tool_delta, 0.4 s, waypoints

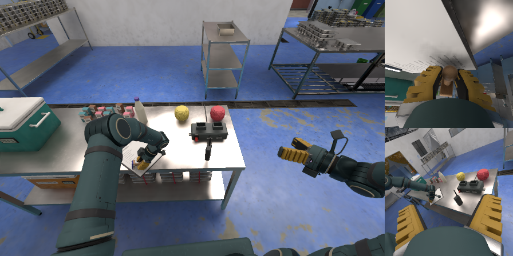R 314 418 331, -66 21 72, 74 32 58, 87. L -279 742 465, -62 75 -21, 32 1 -95, 24. Camera 774, 0 71 70, 100 0 0

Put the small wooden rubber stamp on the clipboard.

R500500499 L487499485503527488478
